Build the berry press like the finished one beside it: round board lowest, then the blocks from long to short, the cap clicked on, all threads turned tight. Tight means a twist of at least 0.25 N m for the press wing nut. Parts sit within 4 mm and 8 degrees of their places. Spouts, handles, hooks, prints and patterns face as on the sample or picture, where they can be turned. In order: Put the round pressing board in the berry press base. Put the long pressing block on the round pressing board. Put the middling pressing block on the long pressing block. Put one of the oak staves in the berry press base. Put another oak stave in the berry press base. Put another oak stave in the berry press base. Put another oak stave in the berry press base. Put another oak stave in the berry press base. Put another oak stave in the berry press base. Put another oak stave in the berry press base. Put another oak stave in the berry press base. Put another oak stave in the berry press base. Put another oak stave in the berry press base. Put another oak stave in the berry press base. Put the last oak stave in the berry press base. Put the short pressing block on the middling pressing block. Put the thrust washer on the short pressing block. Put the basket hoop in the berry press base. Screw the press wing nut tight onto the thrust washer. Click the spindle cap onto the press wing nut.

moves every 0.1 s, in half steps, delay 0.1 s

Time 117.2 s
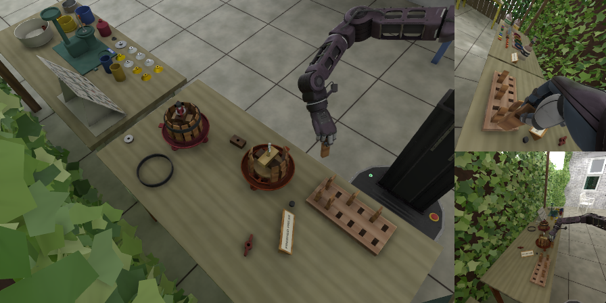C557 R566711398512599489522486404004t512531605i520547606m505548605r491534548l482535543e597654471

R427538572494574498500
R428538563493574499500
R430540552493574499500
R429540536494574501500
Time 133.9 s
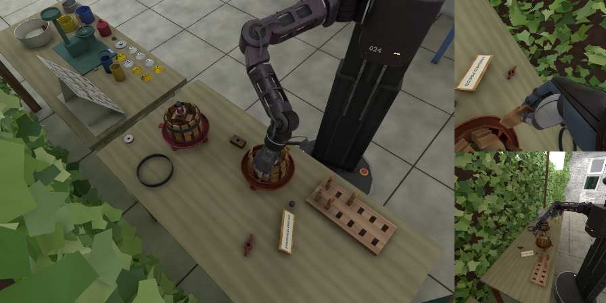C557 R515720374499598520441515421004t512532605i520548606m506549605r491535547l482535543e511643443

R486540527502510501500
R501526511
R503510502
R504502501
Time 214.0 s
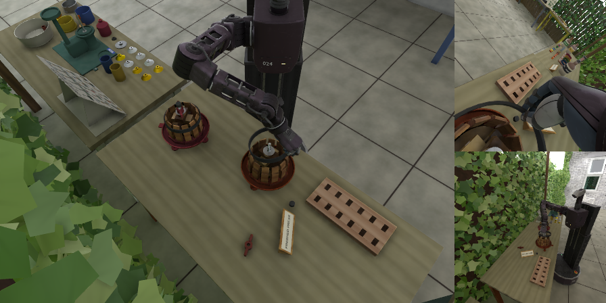C557 R538715390495600503584506446000t512533604i519544604m505544605r492534548l482534543e463647427

hold
R500502503499492502500
R502506504499486502500
R503512502497484500500t505534479i497485493r500501499l500501500
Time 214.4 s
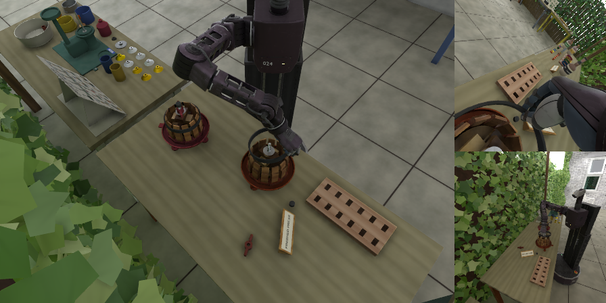C557 R538716390495600502585506448000t512533604i519544604m505544605r492534548l482534543e463648427

R502516501497488500500
R502522501
R502526501499498502500
R503526502
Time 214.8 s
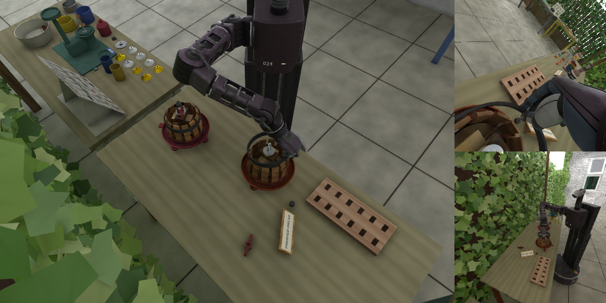C557 R537720389495600500589505454000t512533604i520544605m505544605r492535547l482535543e462652426

R503526502
R502526504
R502524504
R503520502e509506495
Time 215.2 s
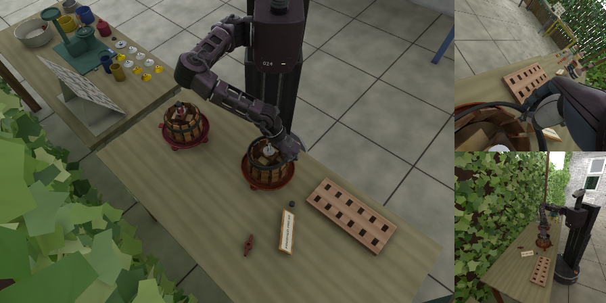C557 R537725390495600500589505454000t512533604i520544605m505544605r492535547l482535543e463655425

R503514502
R503506502
hold
R502498501
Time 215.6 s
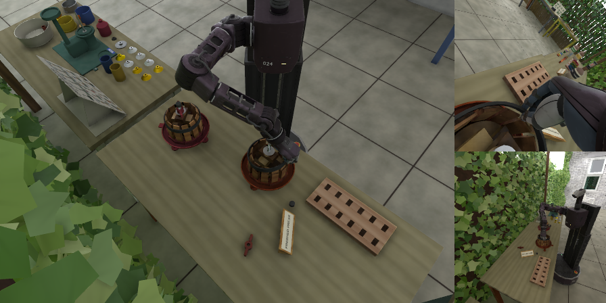C557 R538728390495600500589505454000t512533604i520544605m505544605r492535547l482535543e463656424

hold
hold
Rt503528485i497490495m499486492r499501500l500500499
Rt502521490i498493497m499490495
Rt501517493i499495498m500492496
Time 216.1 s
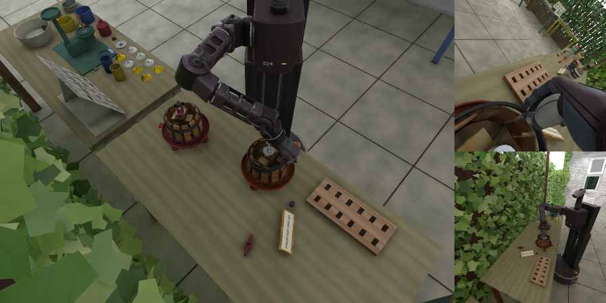C557 R538728390495600500589505454000t512533604i520544605m505544605r492536547l482535543e463656424

Rt501513495i499496499m500494497
Rt500511496i499497499m501495498
Rt500509497i499498499
R503500502t500508497m500496498l501500501
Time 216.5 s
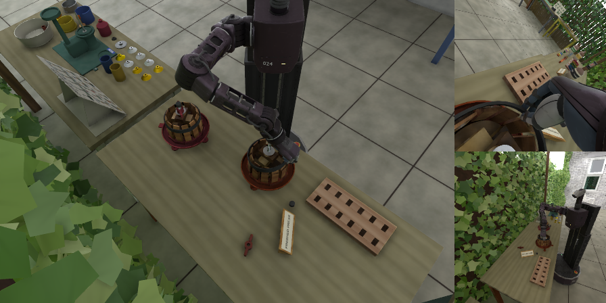C557 R537728390495600500589505454000t512533604i520545605m505545605r491536547l481535542e463656424

Rt500507497i500498499
Rt500507498m500497499r500500501
Rt500506498i500499500l500500501
Rt500505499m500498499r500499501
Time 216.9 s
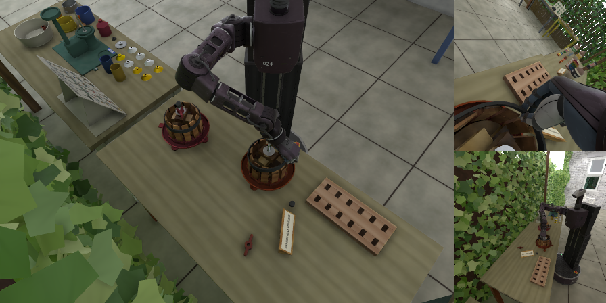C557 R538728390495600500589505454001t512532604i520545605m506545606r491536548l482535543e463656424

Rt500502500m500499500r500500499
R502496501t500499500i500501500m500501500l500500499
Rt500497500i500503500m500503500
R502494501t500495499i500505499m500505499
R503488502t500484500i500515500m500517500r500500501l501498502
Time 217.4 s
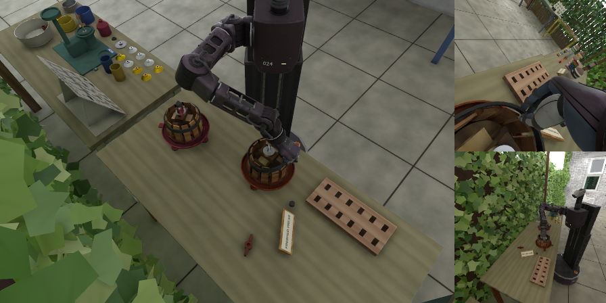C557 R538728390495600500589505454003t512530605i520546605m506546606r491536547l481535543e463656424

R503476502t500482500i500518500m500519500r500498505l501499505
R503460502i500516500m500516500r500499504l501499504
R503452502
R503464502r501498503l500500501
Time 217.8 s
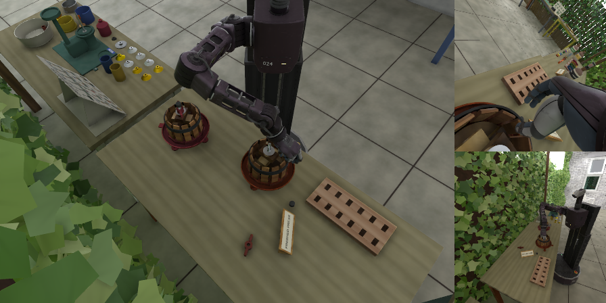C557 R538724390494600500589505454038t512514605i520564605m506565606r491535551l482533546e463654425

Rr500498503l500500501
Rr500499504l500500501
Rr500500502l500500501
R502498501r500501501l500500501
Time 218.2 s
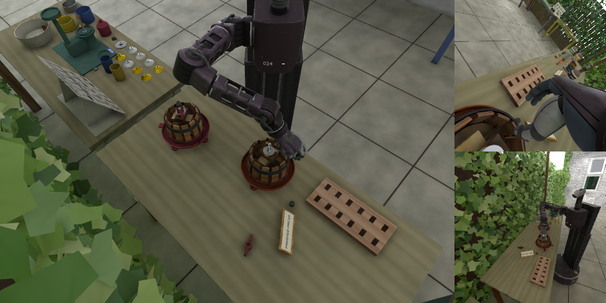C557 R538719390495600500589505454044t512511605i520567605m506568605r492533554l482533548e462652426

Rl500500501 B501501500
B505506500
Rl501500501 B513516500
B523527500
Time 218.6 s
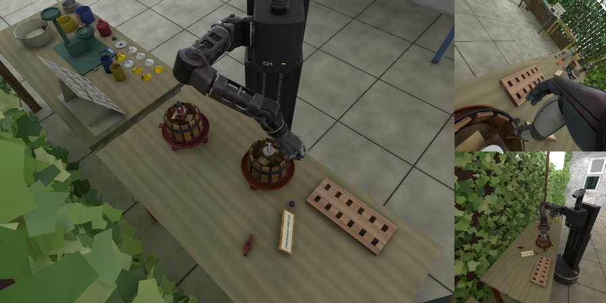C557 R538719389495600500589505454044t512511605i520567605m506568605r492534555l482533549e463652425

R509504495 B532537500
B538544501
B540548501
B540547501
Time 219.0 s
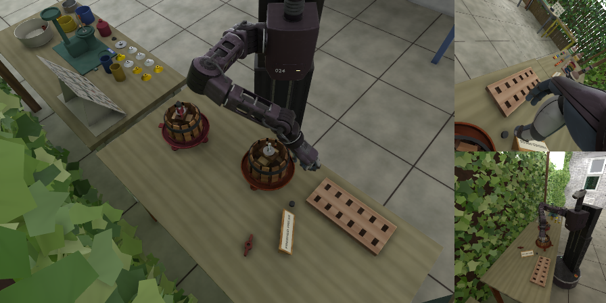C557 R551719376495600500589505454044t512511605i520567605m506568605r492534555l482533549e476651412

B537543500
B531537500
B523528500
B514517500
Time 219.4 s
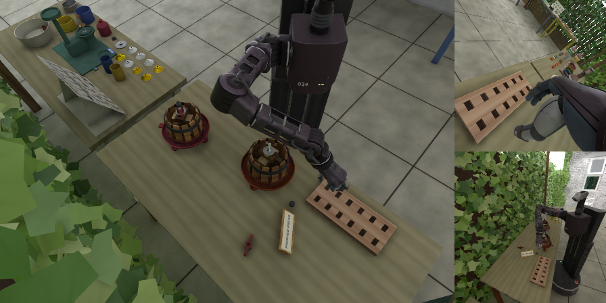C557 R569719359494600500589505455044t512511605i520567605m506568605r492534555l482533549e492652395

hold
hold
hold
hold
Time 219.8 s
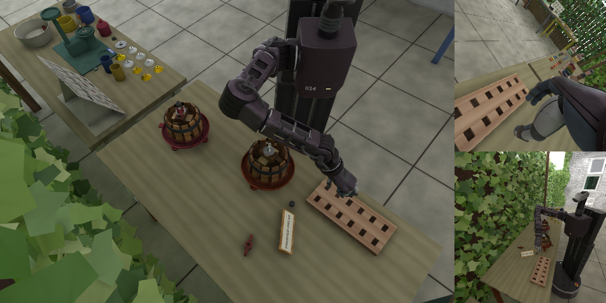C557 R572719356494600500589505455044t512511605i520567605m506568605r492534555l482533549e496651392

hold
hold
hold
hold
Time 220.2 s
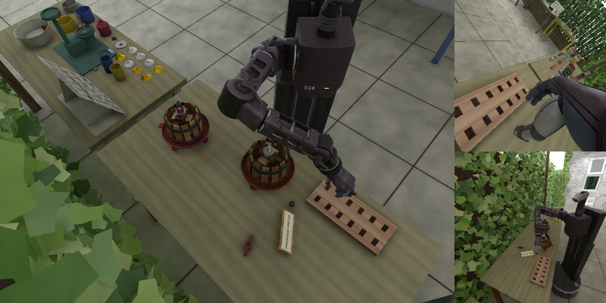C557 R572719356494600500589505455044t512511605i520567605m506568605r492534555l482533549e496652392

R484490495500502500500
R461486485500506500500
R428502472498510499500
R403526463500514497500
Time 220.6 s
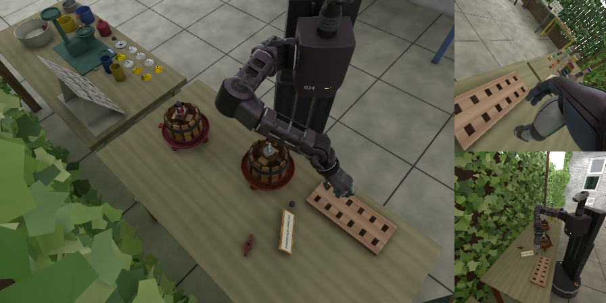C557 R568718354495600500588505453044t512511605i520567605m506568605r492534555l482533549e494652393

R392544457500518497500e440540529
R392552457500518497500e448540528
R396556458498518499500e459542524
R398558459500516500500
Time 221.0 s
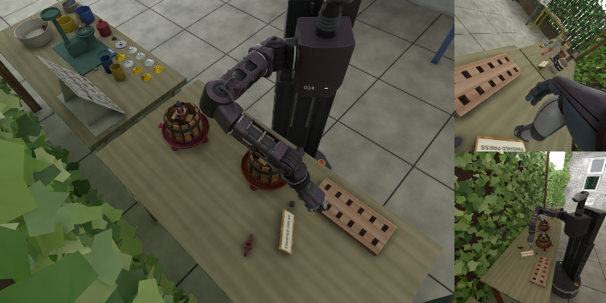C557 R547725345497600500582503443044t512511605i520567605m506568605r492534555l482533549e482659399

R397560460500516500500
R395560459498518499500
R398562459498518499500
R399568460498516499500
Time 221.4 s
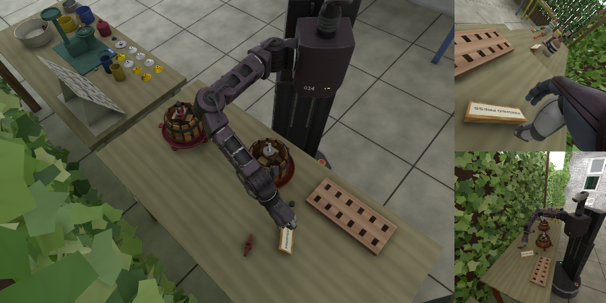C557 R526738337498600501575502434044t512511605i520567605m506568605r492534555l482533549e475670403

R405572462498516499500e503560502
R414572467498514499500e512560497
R440566476498510499500e518556496
R465556486e521548493
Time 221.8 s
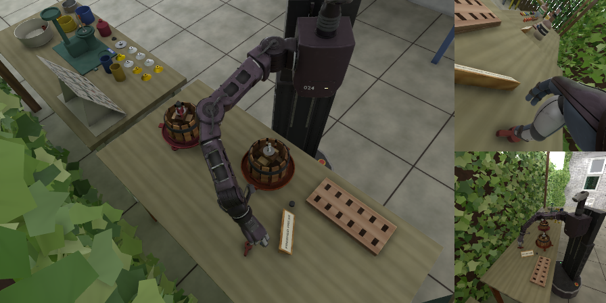C557 R506752328500600501567501426044t512511605i520567605m506568605r492534555l482533549e475683404

R488532493
hold
R502500501499502502500
hold
